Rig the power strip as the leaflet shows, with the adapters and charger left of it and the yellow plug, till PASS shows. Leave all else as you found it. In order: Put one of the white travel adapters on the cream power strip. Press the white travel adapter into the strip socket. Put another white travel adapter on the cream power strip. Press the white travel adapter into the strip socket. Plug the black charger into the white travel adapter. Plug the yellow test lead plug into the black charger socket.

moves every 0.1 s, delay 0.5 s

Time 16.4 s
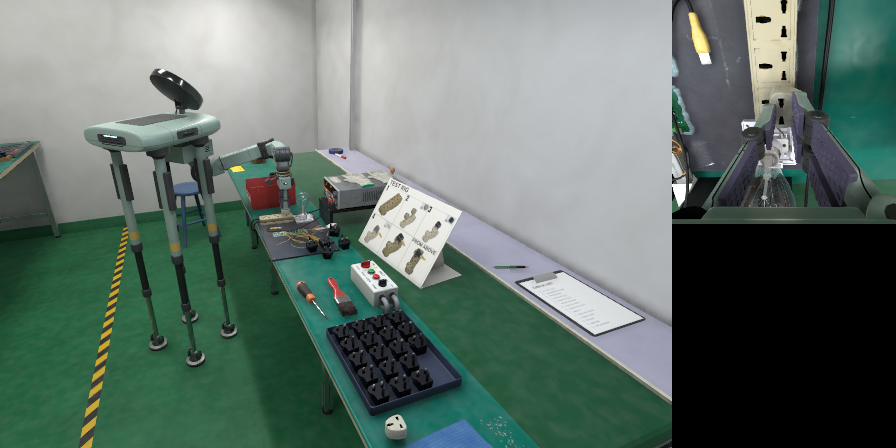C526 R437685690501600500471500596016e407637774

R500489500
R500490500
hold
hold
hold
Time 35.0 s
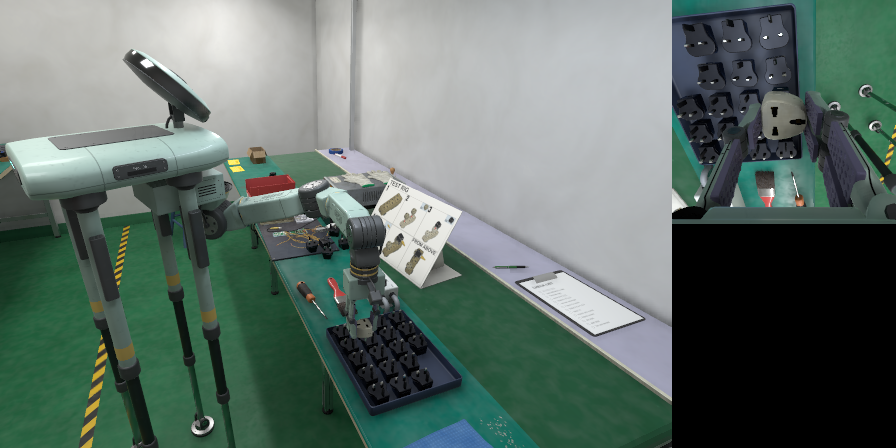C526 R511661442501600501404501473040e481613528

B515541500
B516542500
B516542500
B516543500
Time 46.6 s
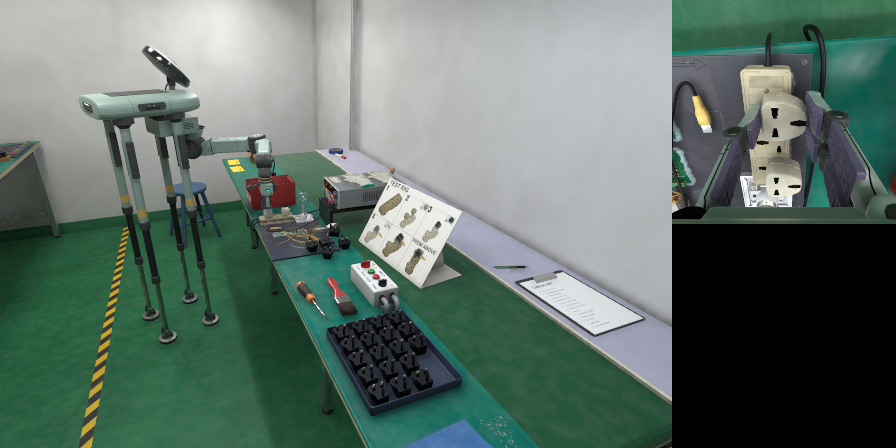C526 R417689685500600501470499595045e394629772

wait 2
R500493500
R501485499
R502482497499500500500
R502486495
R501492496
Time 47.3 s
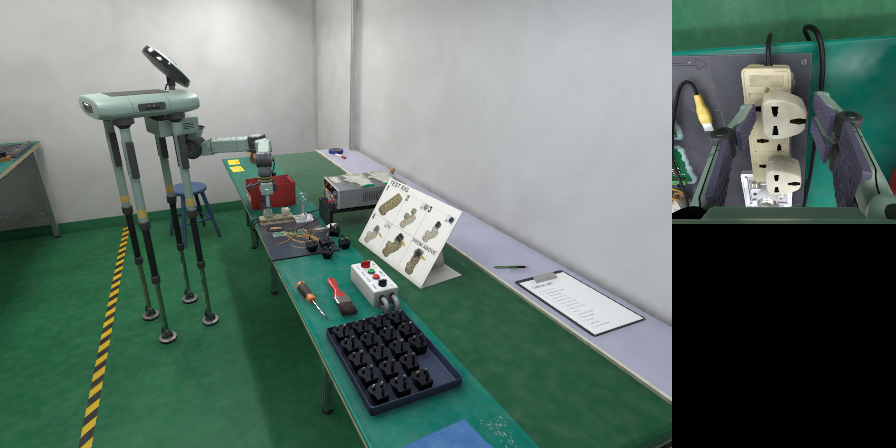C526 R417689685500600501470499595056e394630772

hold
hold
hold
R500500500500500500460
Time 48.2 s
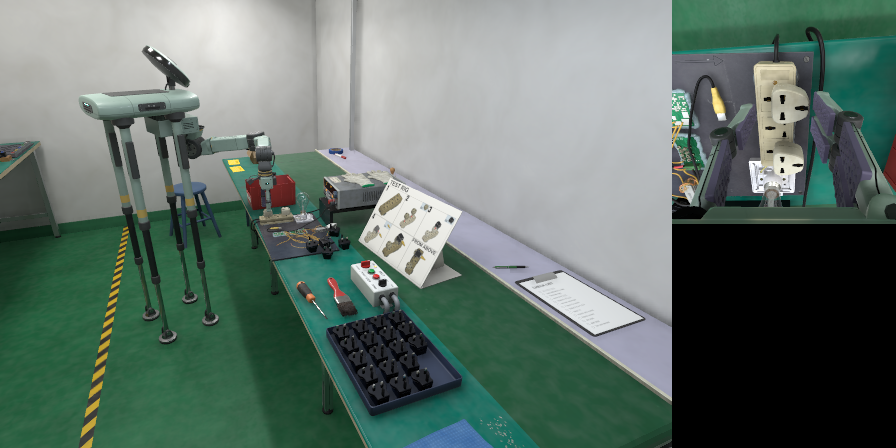C526 R417682683500600500470500595056e394626770

hold
hold
R500504500
R500510500
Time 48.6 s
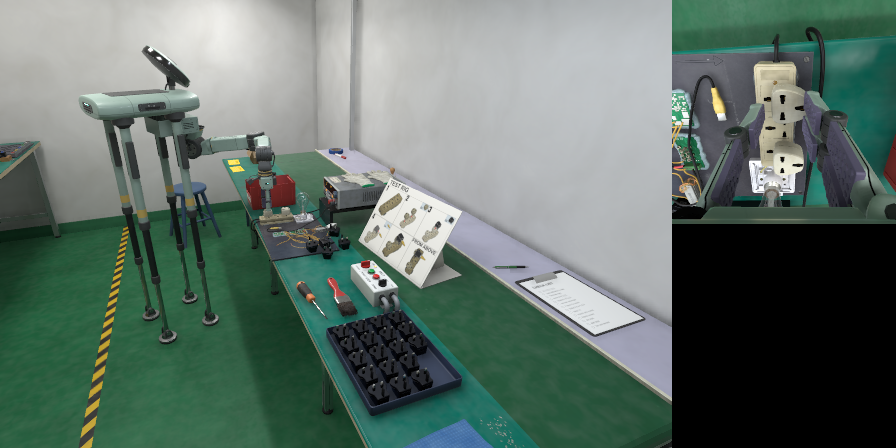C526 R417682683500600500470500595030e394626770

R500515500
R500515500
R500517500
hold
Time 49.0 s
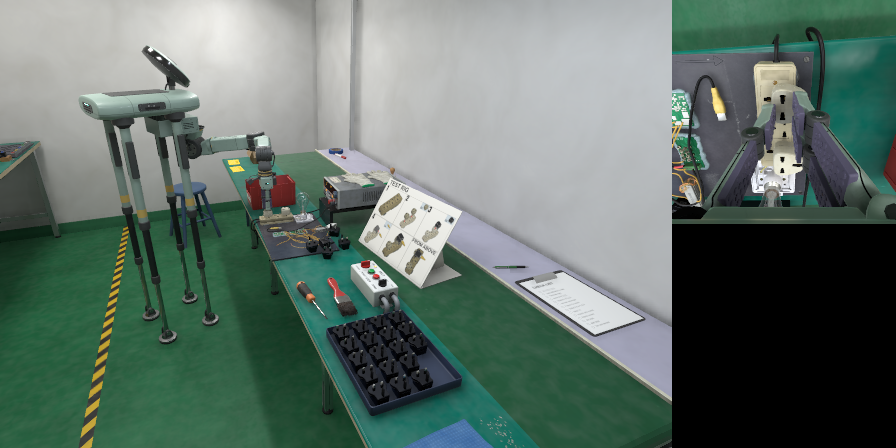C526 R417682683500600500470500595016e394627770

R500517500
hold
hold
R501508500
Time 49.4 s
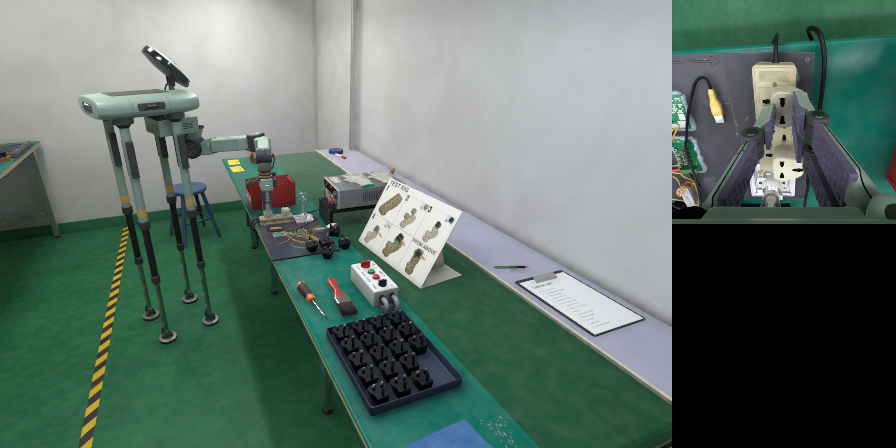C526 R417684683500600500470500595017e394628770

R501501500
R500494500
R500489500
R500490499
R500496500
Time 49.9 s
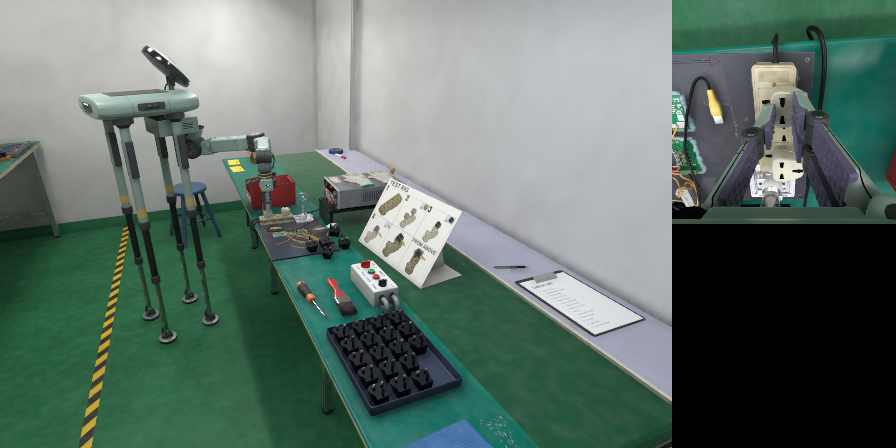C526 R417685683500600500470500595016e394628770

hold
hold
R500487500
R500475500
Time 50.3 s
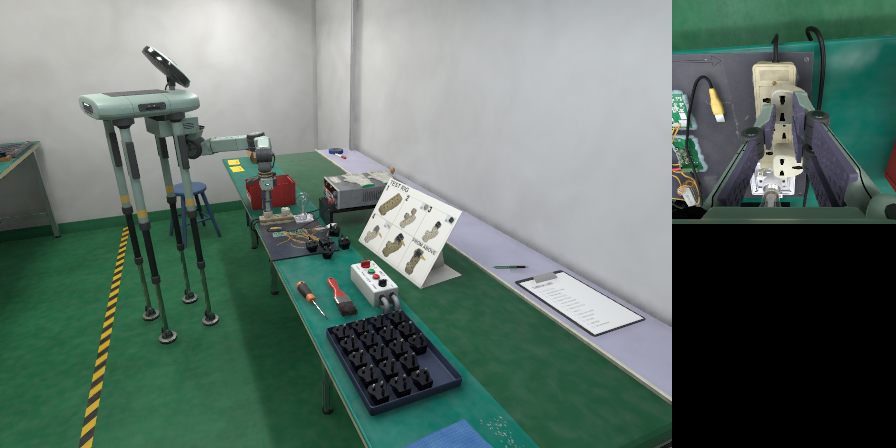C526 R417682683500600500470500595016e394626770

R500468502
R499469507500500500540
R499472522500500500540
R497478539500500500540
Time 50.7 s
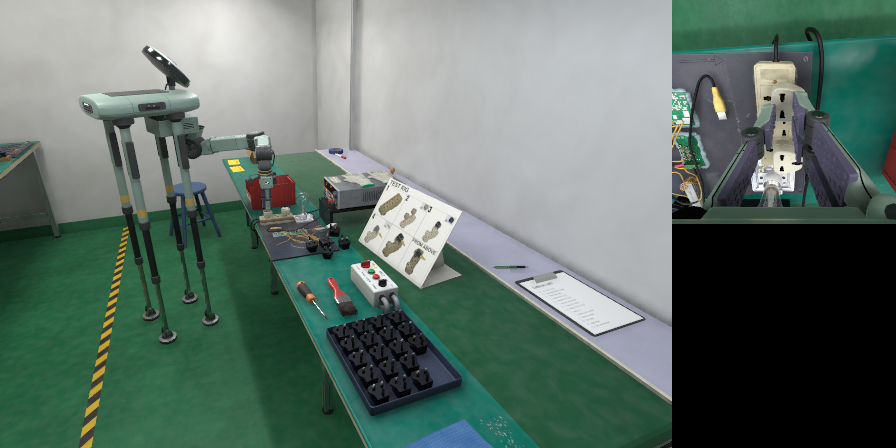C526 R417680683500600500470499595016e394625770

R497482555500500500540
R496487562500500500540
R496490566
R495493566e491502561
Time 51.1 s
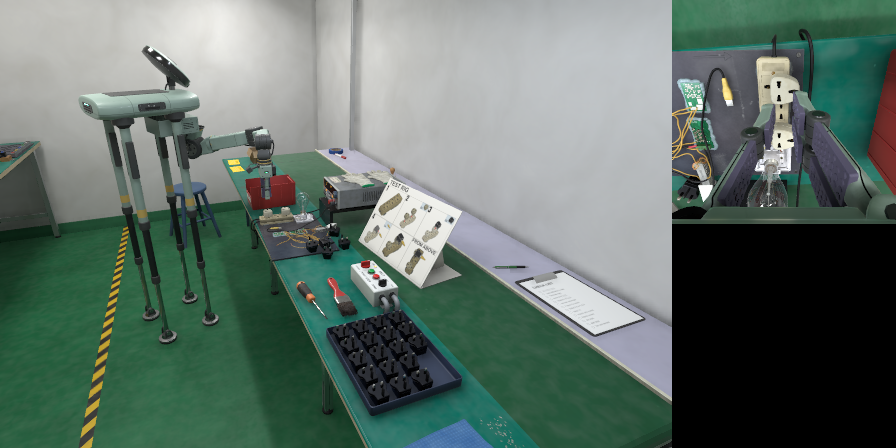C526 R417667687500600500470500596022e393618773

R495495569
R495496569e478495563
R495497568499498502500e471489561
R495498569498496502500
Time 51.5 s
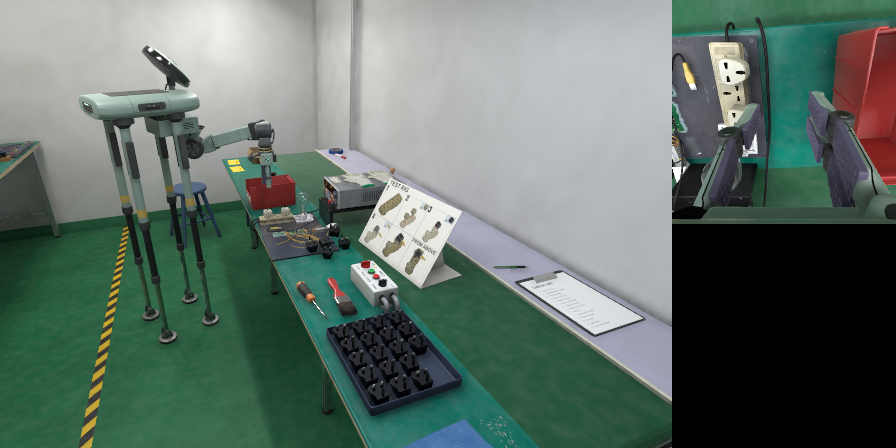C526 R415660712501600500470501595056e392615799

R495499567495493503500
R496500566493490504500
R495500567491487505500
R495501567490486506500
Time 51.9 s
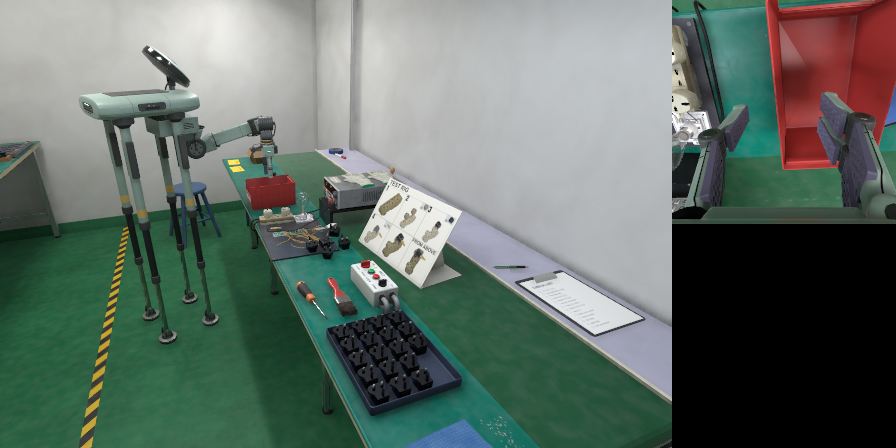C526 R413658741501600499469501595070e383614826

R495502568489485507500
R496503568489484508500
R495503568489483509500e450512530
R495504566489483510500e451504524
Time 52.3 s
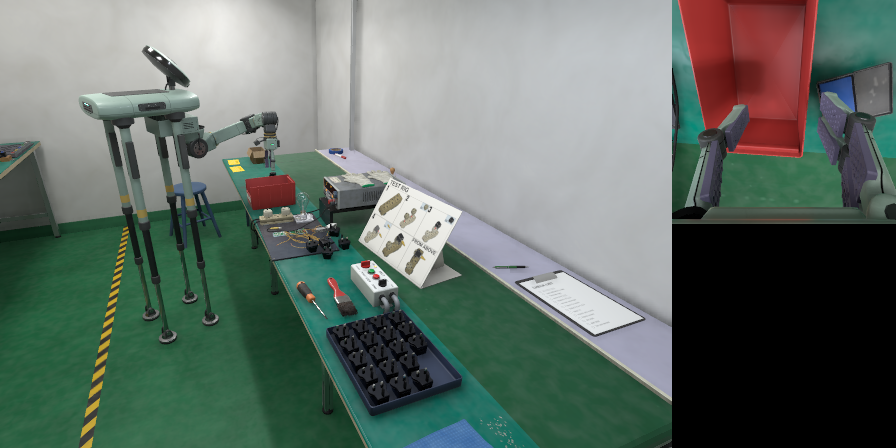C526 R411658769497599488456509589070e366620851

R495504565489483510500e460506517
R495505565489484511500e466500512
R496506567489484512500e471498509
R495507565490485512500e480491505
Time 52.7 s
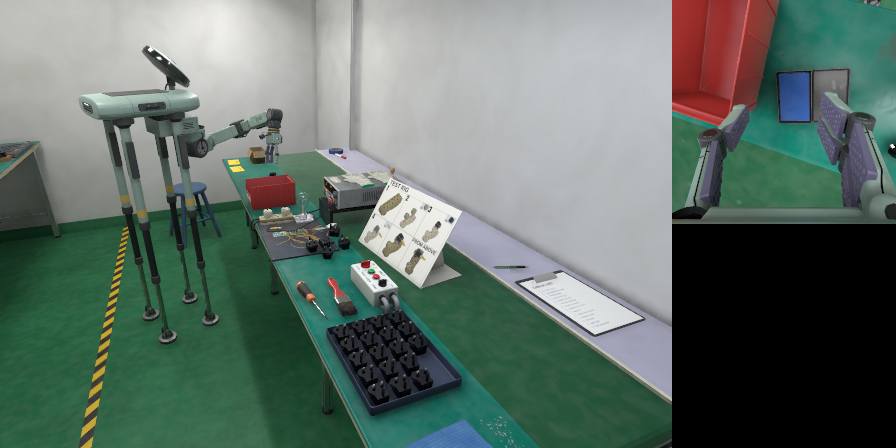C526 R409659798491595470435517574070e345629867

R495509565491486513500e489488501
R495511566492487513500e499488499
R496513562492489512500e508489496
R496516557493491511500e516493494
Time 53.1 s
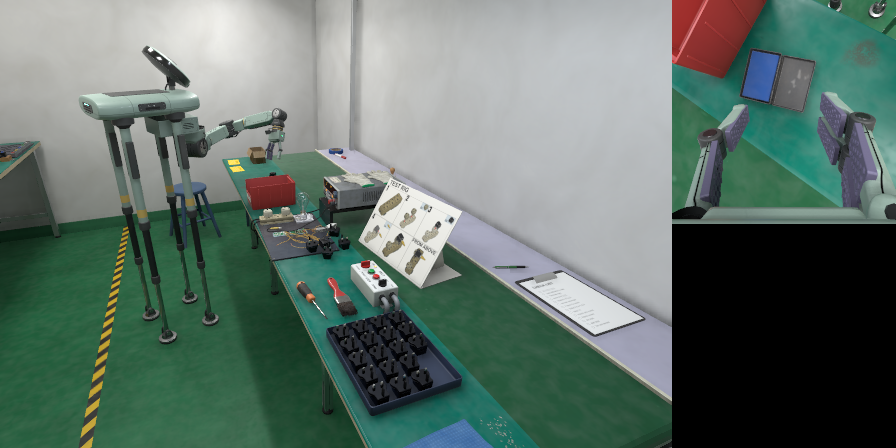C526 R407660827486586452417517553070e329630873

R497521543496493509500e517501494
R497526529497495507500e514509496
R498530510498497505500
R499534498499497504500
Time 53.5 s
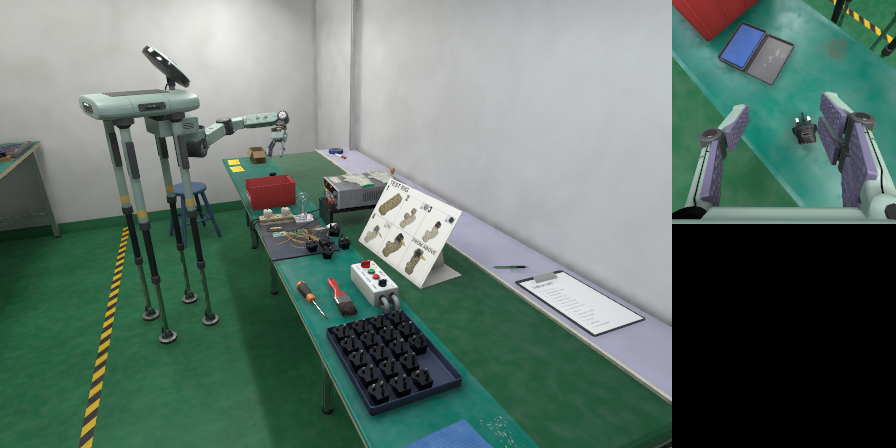C526 R405665855482575437406506534070e328625873

R499530492
R498520492500500501500
R499510494
hold
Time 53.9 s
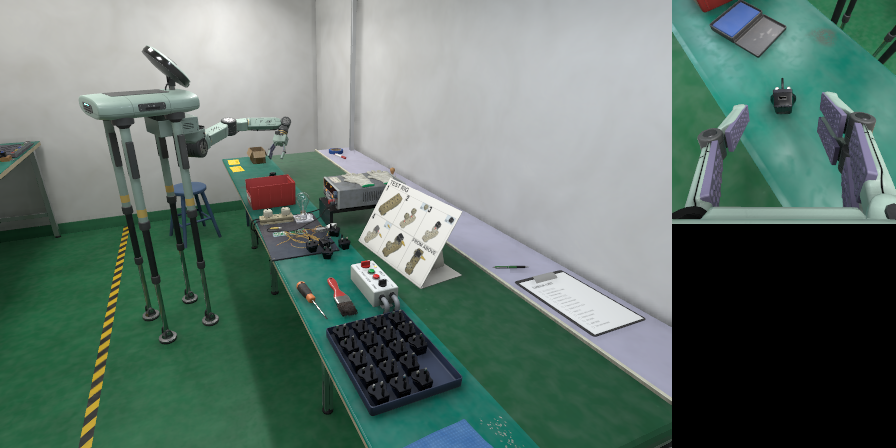C526 R403675868480569430403498525070e334629872

hold
hold
R499507492501500500486
R497515485
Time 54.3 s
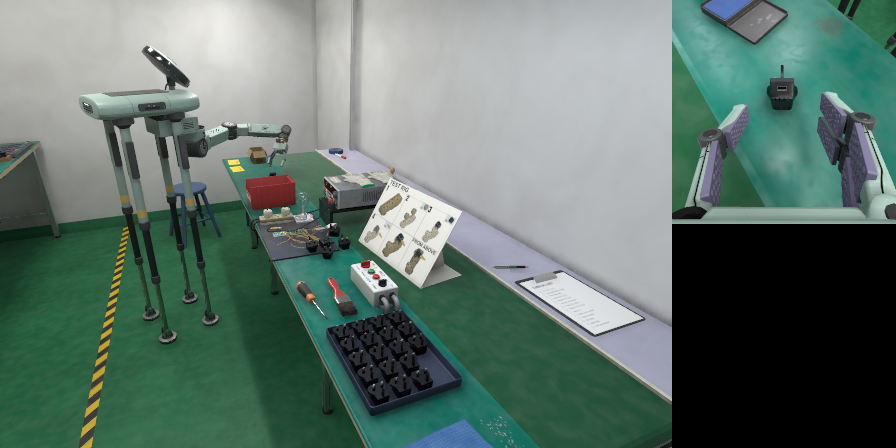C526 R402684865480568429403496524070e332634872

R495520480
R495520480
R496516484
R497510491
R498505495
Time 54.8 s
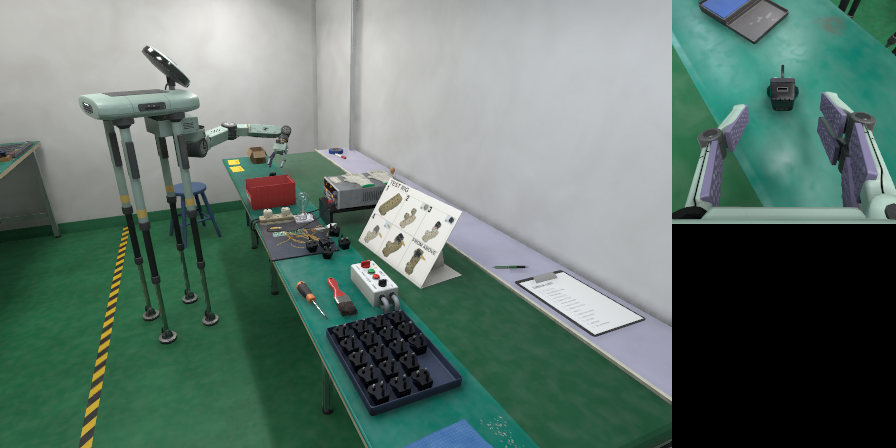C526 R402686863479569430403496524068e330634873

hold
hold
hold
R500500500501500500460
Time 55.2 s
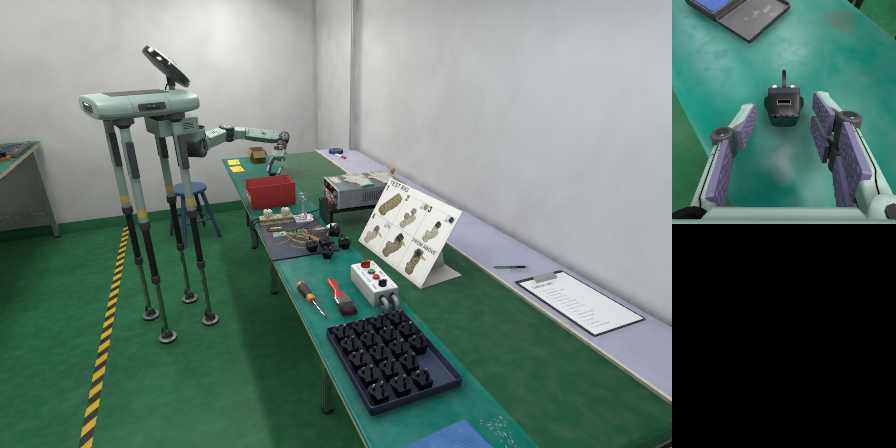C526 R400694855479569430403496524056e327638874

R500500500501500500460
R500500500500500500460
R500500500499500500460
R500500500500500500460
R500500500500500500463
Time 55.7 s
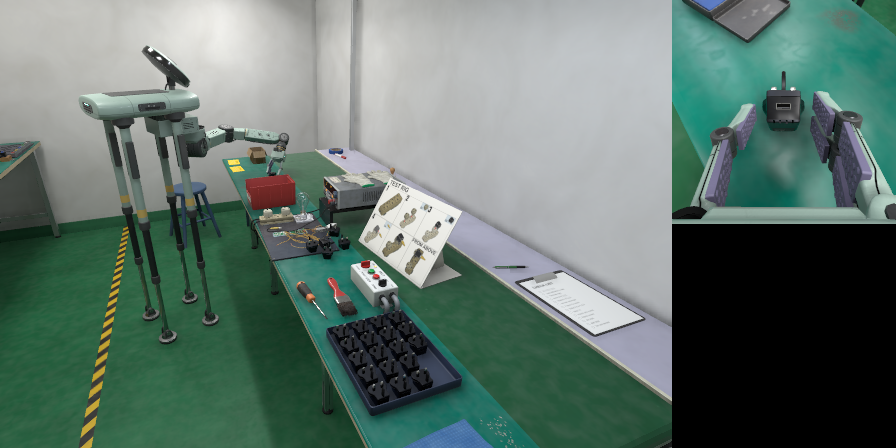C526 R400695855480569430403496524056e326638874

hold
hold
R500494500
R500482500e500487500
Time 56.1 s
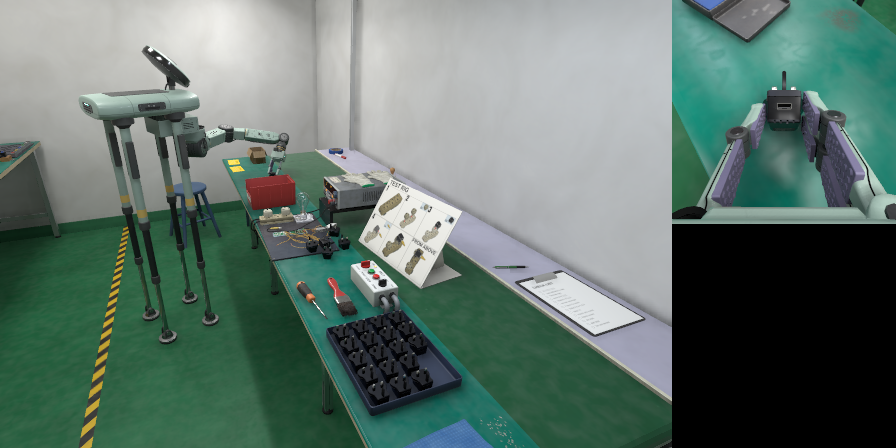C526 R400695855479569430403496524036e326638874

R500475500
R500475500
R500480500
R500483500
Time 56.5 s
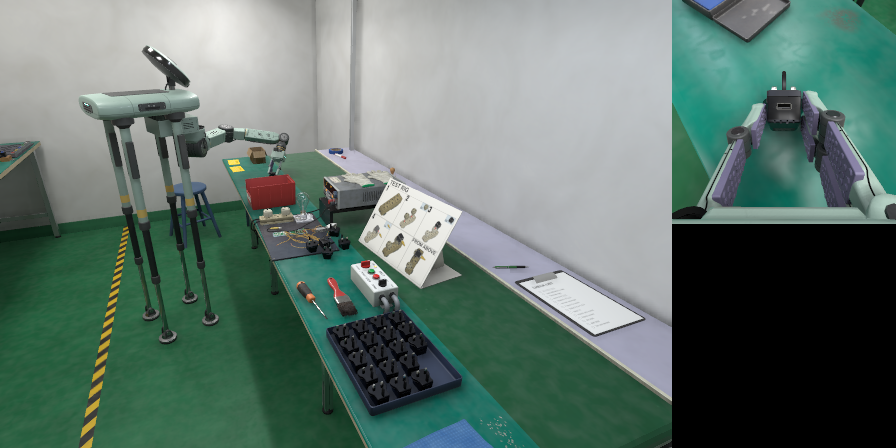C526 R400694855479569430403496524035e326637874

R500488500
hold
hold
hold
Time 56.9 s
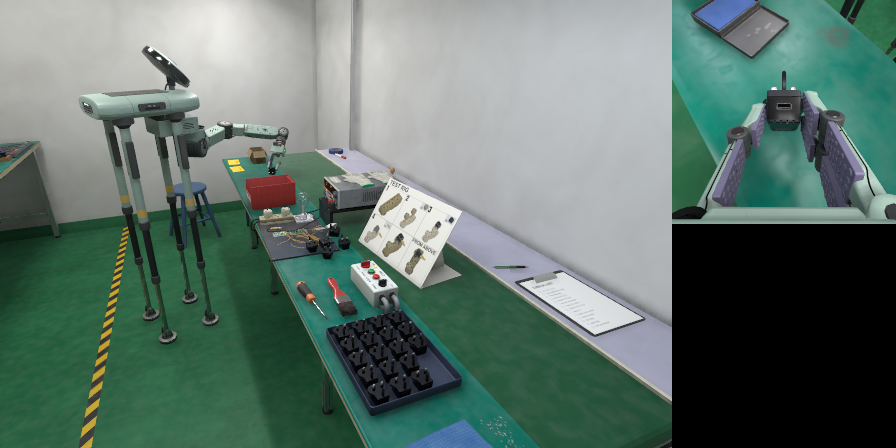C526 R400683855480569430403496524035e326631874

R495493509507500502500
R490485518515499504500
R486477527524497506500
R485474533532496508500e492445489
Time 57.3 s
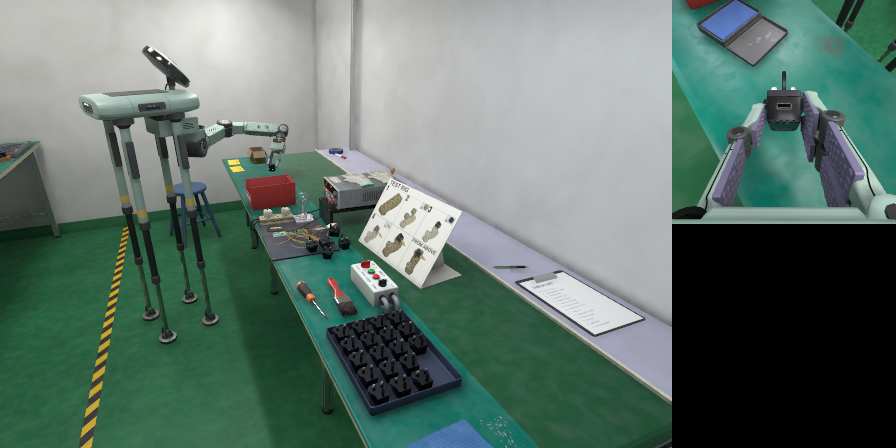C526 R400681855480569430403496524035e325630874

R488472536537495508500e494440483
R492472535540494506500e496451483
R496473535541493504500e495467487
R499472535541492502500e496483493
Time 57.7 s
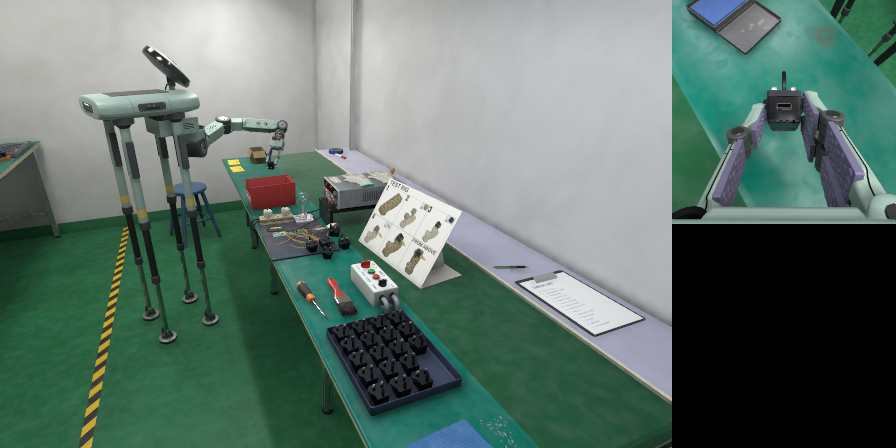C526 R396676861477580445403486520035e323620873

R504472535541493499500e498487494
R508471535541493496500e501489494
R512470535539494494500e504495496
R515471533534496493500e506498498
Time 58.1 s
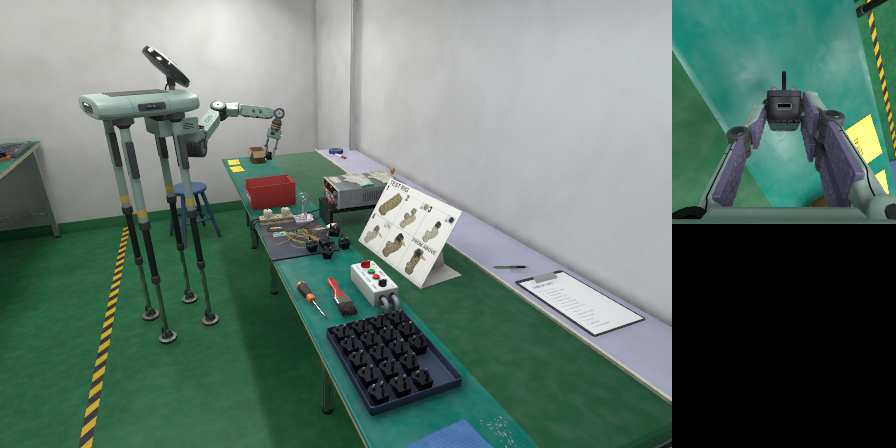C526 R392664877472596493404472499035e320600867

R515476528526497494500e507496497
R512482520518498495500
R507491511510500497500
hold
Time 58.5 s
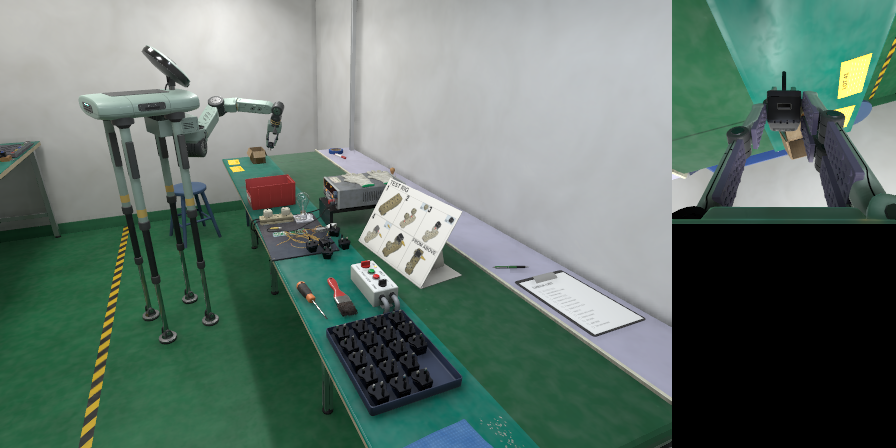C526 R396650893475583550405487473035e321596865

R500500501
hold
hold
hold
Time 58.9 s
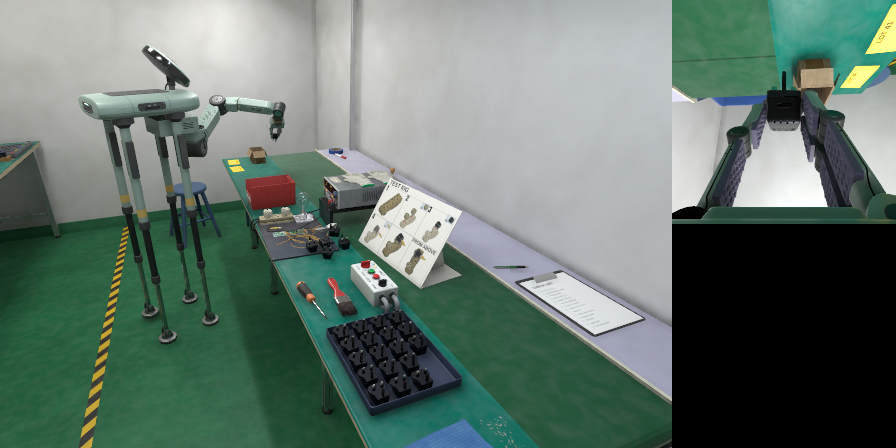C526 R400644900478571566405499469035e323594863

hold
B499498500
B497495500
B495492500
B494490500
B493488500
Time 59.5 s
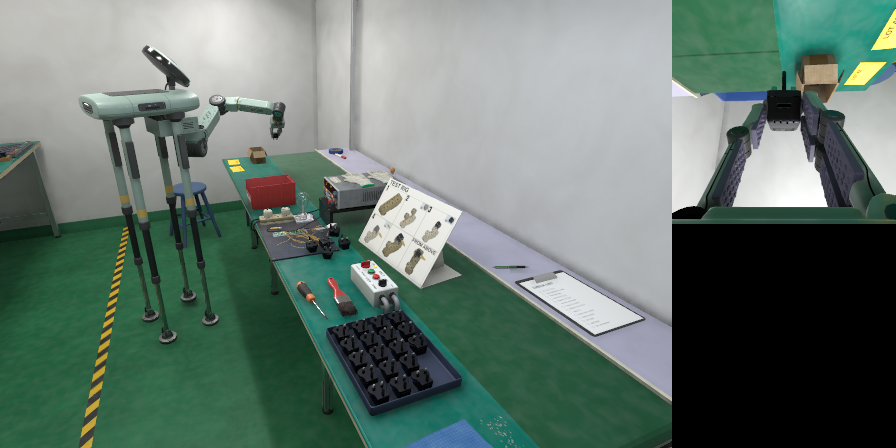C526 R400644901478571567405499470035e323594863

B491486500
B489483500
B488480500
B487478500
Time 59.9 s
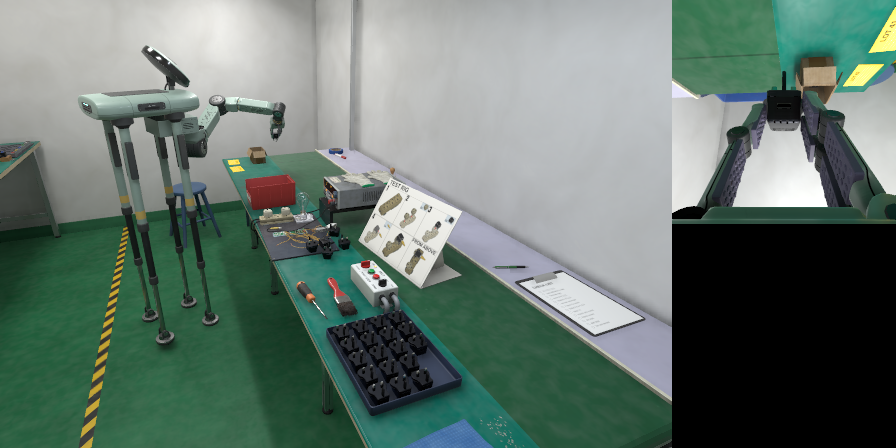C526 R400644897478571567405499470035e324594860

B486477500
B484474500
B482472500
B481470500
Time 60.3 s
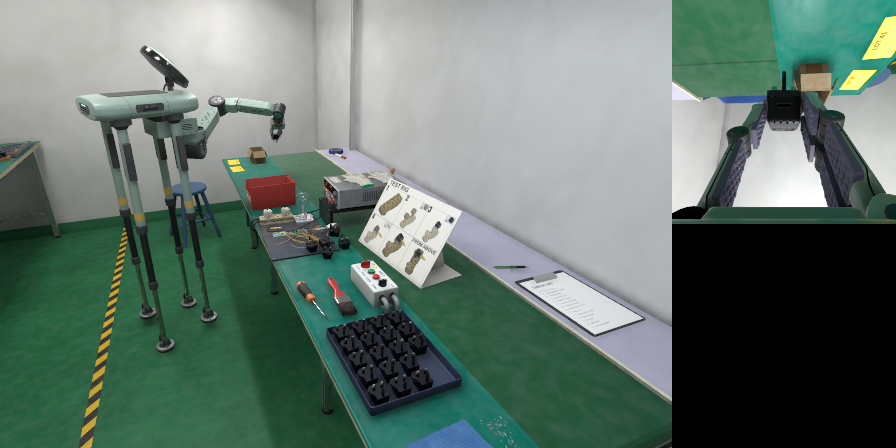C526 R402644889478571567405499470035e325594852

B480468500
B480466500
B479465500
B477463500
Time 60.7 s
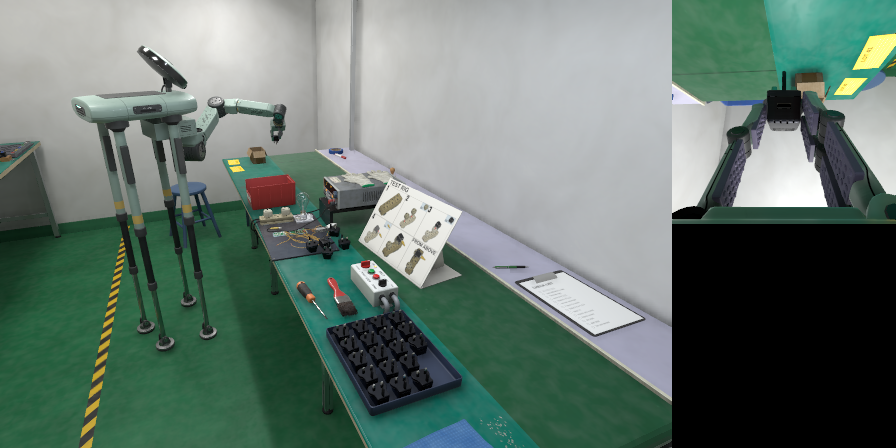C526 R404644877478571567405499470035e327594839

B476461500
B476460500
B475459500
B473457500
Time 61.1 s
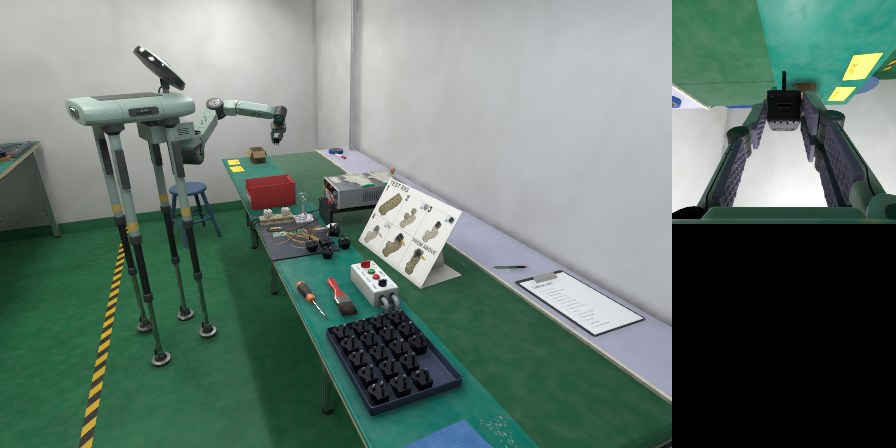C526 R407644860478571567405499470035e330594823

B473456500
B473456500
B473455500
B472454500
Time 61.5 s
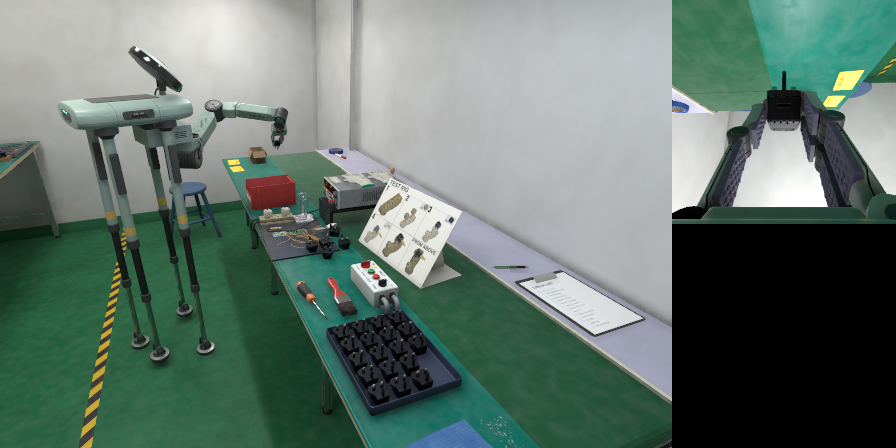C526 R410644841478571567405499470035e334594803

B472454500
B471453500
B471453500
B471454500
